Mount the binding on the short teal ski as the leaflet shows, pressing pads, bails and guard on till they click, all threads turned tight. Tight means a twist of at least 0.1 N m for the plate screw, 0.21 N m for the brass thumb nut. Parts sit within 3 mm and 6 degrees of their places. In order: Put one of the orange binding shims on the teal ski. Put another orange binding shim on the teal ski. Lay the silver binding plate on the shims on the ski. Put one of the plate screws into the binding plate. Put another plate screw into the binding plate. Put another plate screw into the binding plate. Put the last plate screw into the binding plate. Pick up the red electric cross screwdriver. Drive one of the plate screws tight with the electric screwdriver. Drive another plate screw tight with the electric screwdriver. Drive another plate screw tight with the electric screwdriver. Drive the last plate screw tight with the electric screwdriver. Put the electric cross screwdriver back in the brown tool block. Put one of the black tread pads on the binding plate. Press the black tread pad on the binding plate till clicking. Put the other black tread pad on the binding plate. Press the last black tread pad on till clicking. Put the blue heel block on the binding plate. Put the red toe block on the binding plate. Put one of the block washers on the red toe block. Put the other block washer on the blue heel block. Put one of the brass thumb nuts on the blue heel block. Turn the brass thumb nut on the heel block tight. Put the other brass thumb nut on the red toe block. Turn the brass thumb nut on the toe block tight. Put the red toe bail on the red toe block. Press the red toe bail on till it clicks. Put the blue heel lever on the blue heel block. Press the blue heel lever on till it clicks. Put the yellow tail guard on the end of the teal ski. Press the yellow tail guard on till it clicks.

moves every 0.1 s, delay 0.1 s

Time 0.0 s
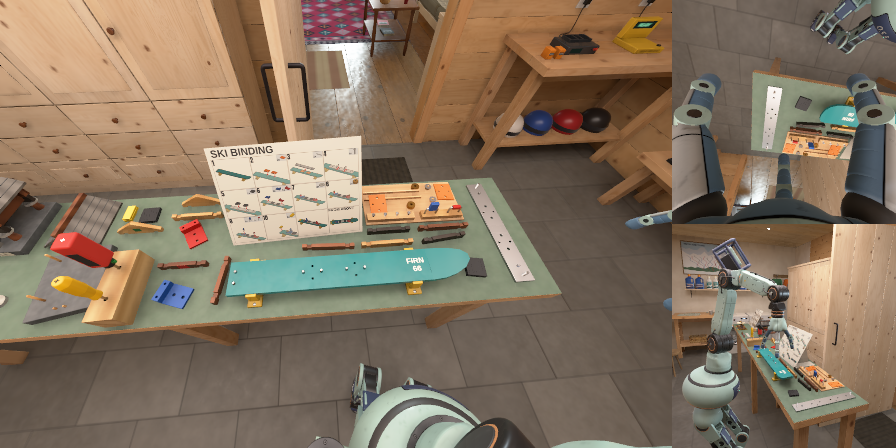C556 R636582289500600501404500528142t500418647i571541647m429541647e565504240 E516557

hold
E510498
E535491
E568483
E594477
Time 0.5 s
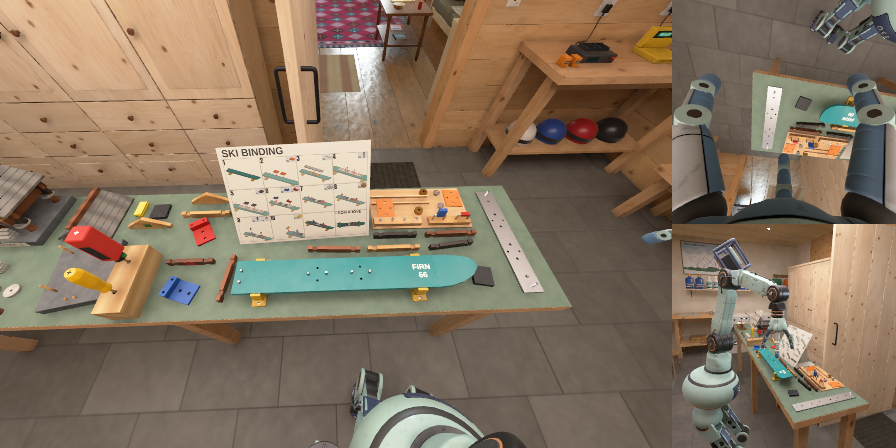C555 R640582278500600501406500535142t500418647i571541647m429541647e565505235 E520556

E605474
E595477
E567484
hold
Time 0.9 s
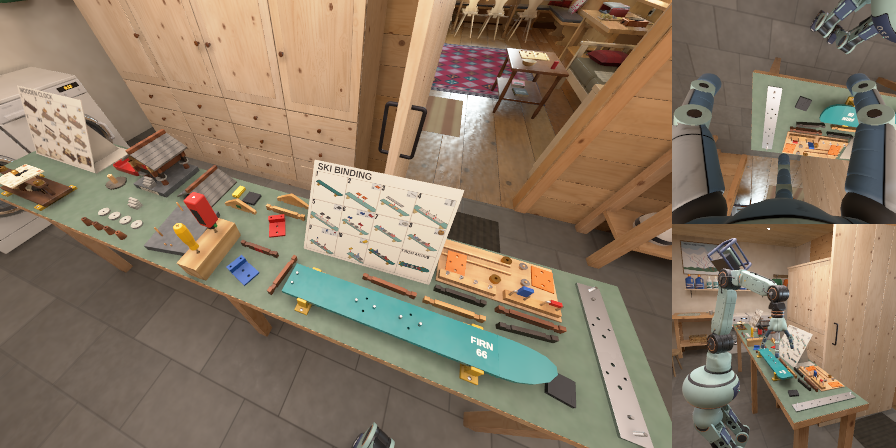C549 R645583216500600501428500570142t500418647i571541647m429541647e560506207 E544550

hold
hold
hold
hold
hold
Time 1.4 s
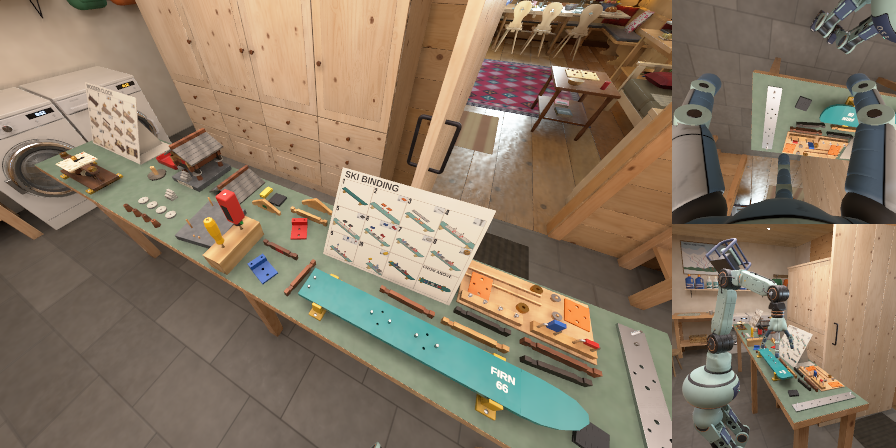C548 R643584204500600501435500576142t500418647i571541647m429541647e557507202 E549549

hold
E489500
E465501
E432503
E400505
E375506
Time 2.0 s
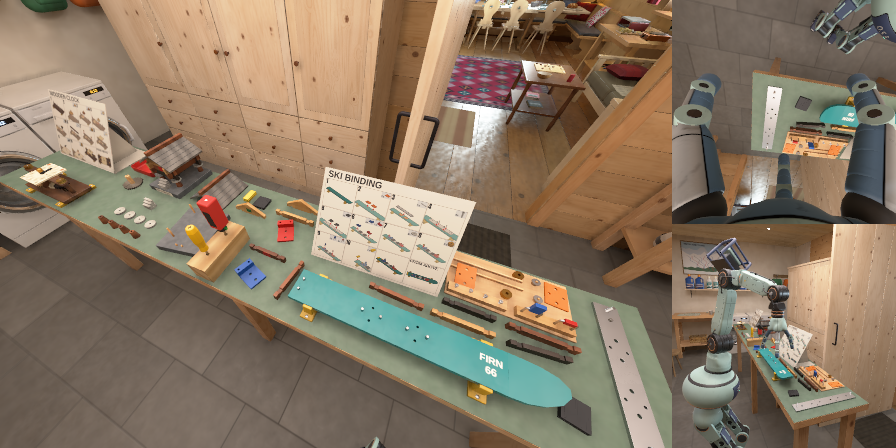C548 R646584221500600501426500567142t500418647i571541647m429541647e561507209 E542549

E363507
E364507
E380506
E408505
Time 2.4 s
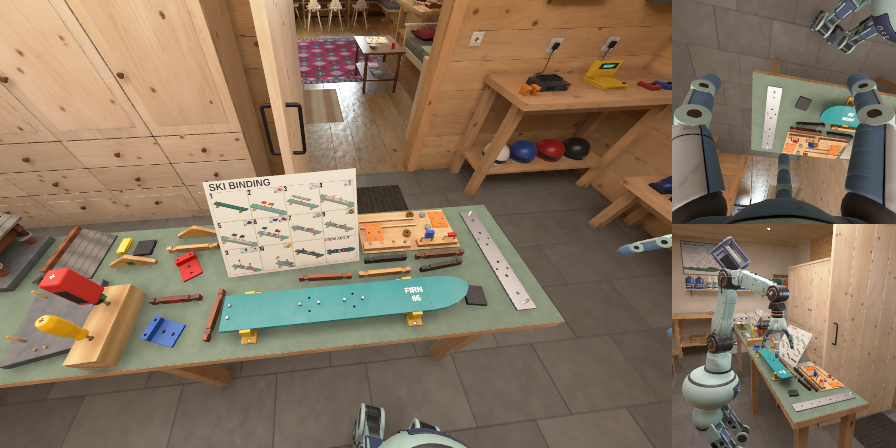C550 R630583300500600501402500518142t500418647i571541647m429541647e564506245 E510551

E444503
hold
hold
hold
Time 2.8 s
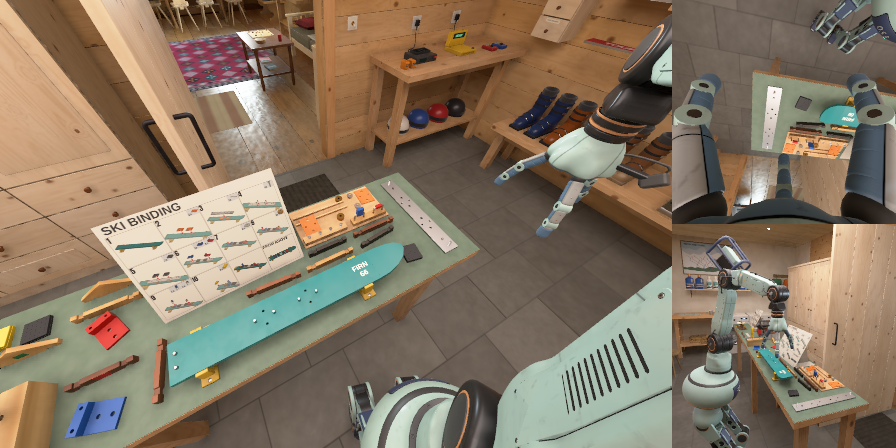C551 R603583337500600501401500487142t500418647i571541647m429541647e557506264 E492552

hold
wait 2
R498501502500501500500
R495503505500502500500t500505500i495497500m505497500
R488507513500505500500t500512500i490494500m510494500
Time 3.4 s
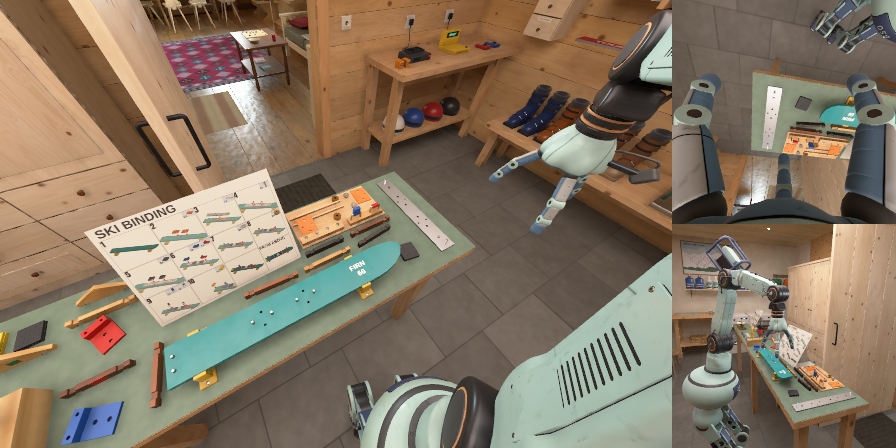C551 R602583338500600501401500486142t500418647i571541647m429541647e557506265 E491552

R480512521500509500500i490494500m510494500
R471518530500513500500t500509499i491495499m509495499
R466521535500515500500t500506500i491495500m509495500
R463522537500516500500t500506500i490495500m510495500
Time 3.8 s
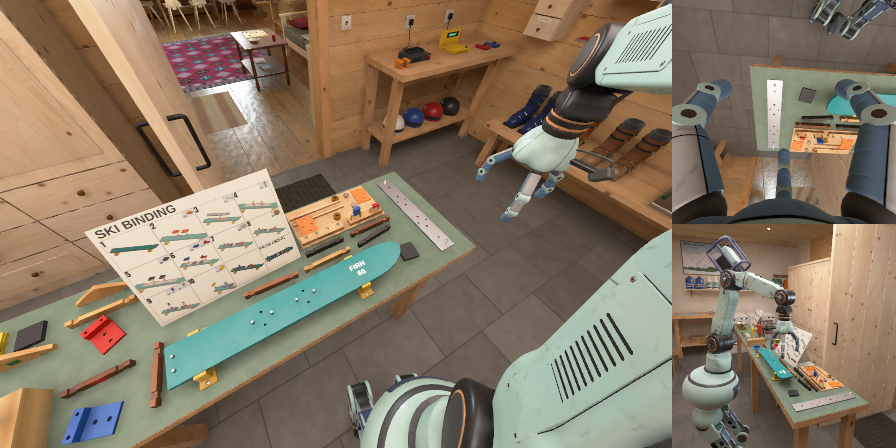C551 R594588347500600500400500499122t500431647i559534647m441534647e558507270 E491552

R462522538501517500500t500506500i490494500m510494500
R462522538501517500500t500507500i490494500m510494500
R463522538501517501500t500508500i490494500m510494500
R463523538501517501500t500508500i496498500m504498500
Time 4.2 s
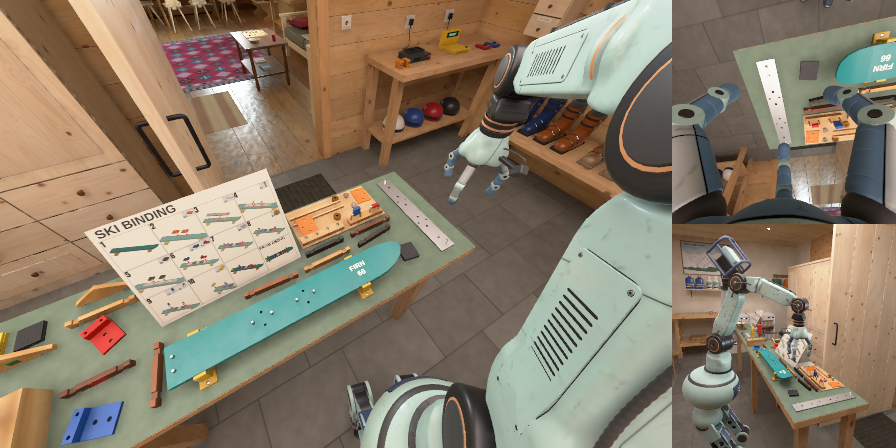C551 R577598363501600500403501524099t500438647i548528647m452528647e557512282 E491552

R463522538501516500500t500508500i496498500m504498500
R463522538501516500500t500508500i497498500m503498500
R463523538501517501500t500497500i498499500m502499500
R464523538501517501500t500511499i482489496m518489496
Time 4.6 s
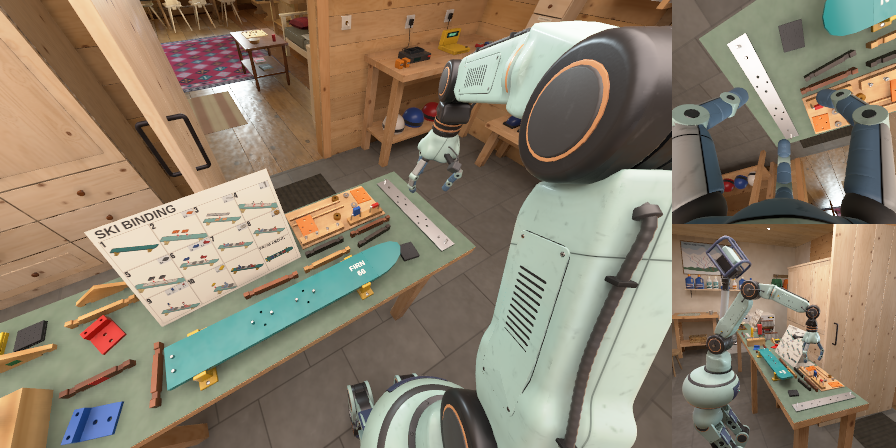C551 R561607380501600500412501547083t500448647i542524647m458524647e554520296 E491552

R463522538501517500500t500505500i499500500m501500500
R463522538501516500500t500519497i481489495m519489495
R464522538501516501500t500499500i508505501m492505501
R465522537501516501500
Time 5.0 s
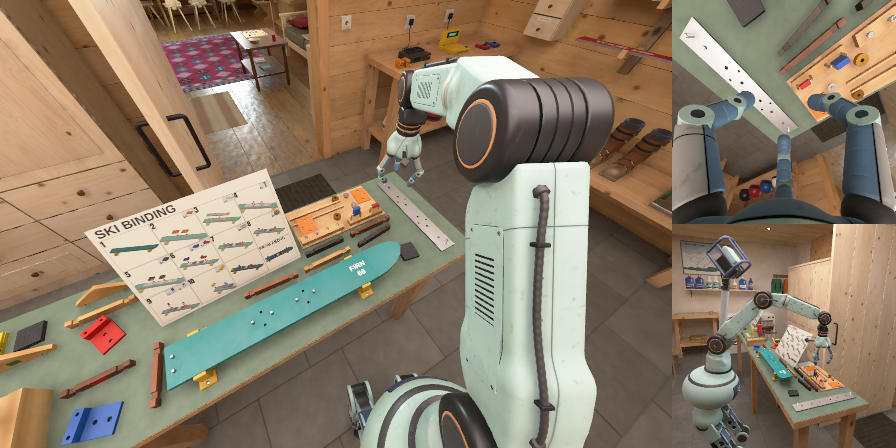C551 R545617396501600500426501567063t500457646i533519646m467519646e549533311 E491552

R467521535501515500500
R473516528501512500500
R481512520501509500500
R489506512501505501500
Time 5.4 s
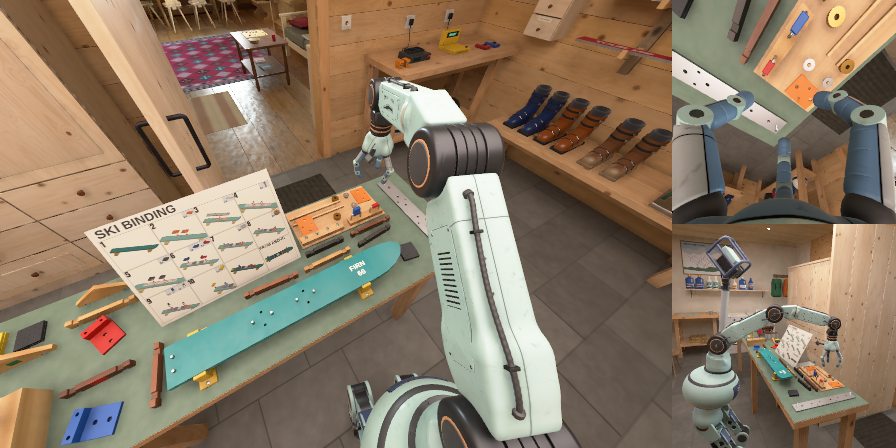C551 R531625410501600500442501582076t500454646i539523646m461523646e542552324 E491552

R495503506500503501500
R498501502500501500500
R499501501
hold
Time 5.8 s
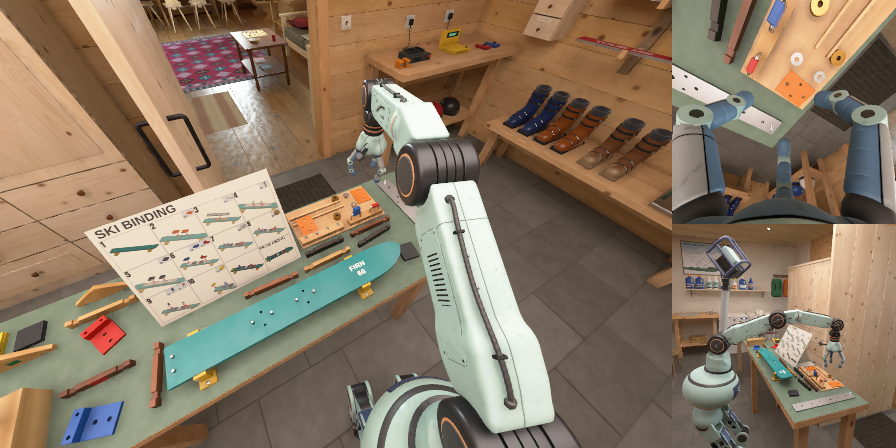C551 R528627413500600500447500585077t500454646i540523646m460523646e541559328 E491552

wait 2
R501500500
R502500500500501500500 B501500502
R505500500 B501499505
R507500500500501500500 B502498507
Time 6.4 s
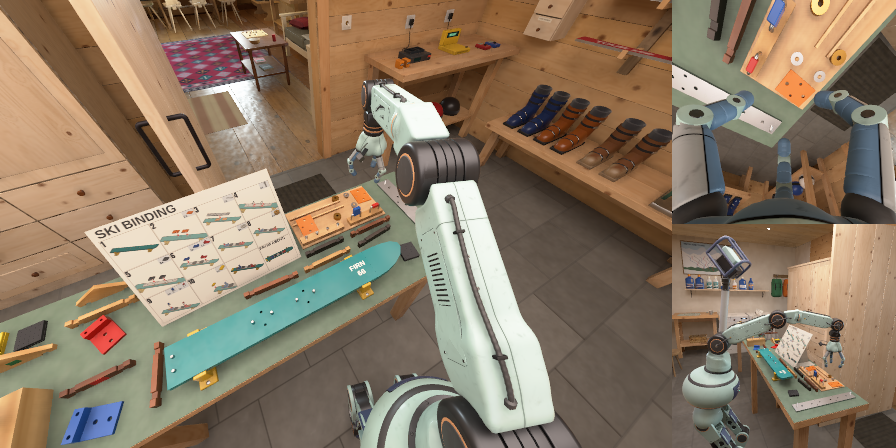C551 R528627413500600500447500585077t500454646i540523646m460523646e541559328 E491552

R510500499500502500500 B502498509
R512500498500503500500 B503498512
R513500497500503500500 B503497514
R514499498500503500500 B504497515
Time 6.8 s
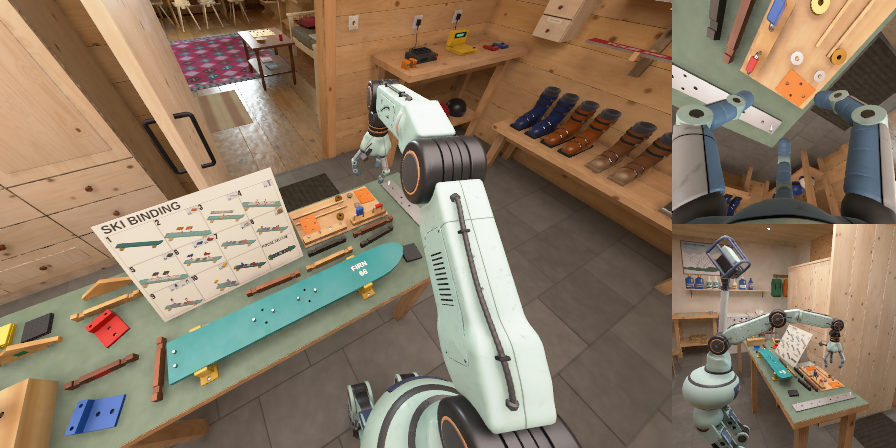C551 R532628413500600500450500586077t500454646i540523646m460523646e543557327 E491552

R517500497500503500500 B505497517
R519500497500504500500 B505496519
R519500496500504500500 B505496520
R521500495500504500500 B505496521
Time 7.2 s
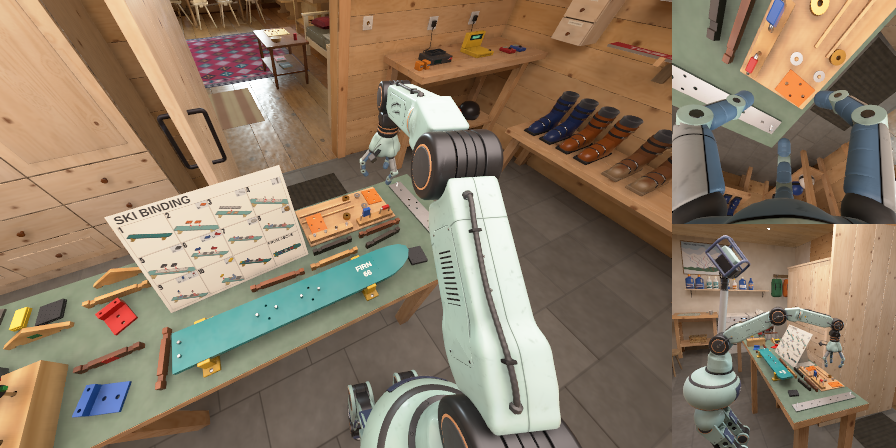C551 R539627412500600500454500589077t500454646i540523646m460523646e546554325 E491552

R522500494500504500500 B506495522
R522500494500505500500 B506495523
R523500495500505500500 B506495524
R522500493500505500500 B506495524
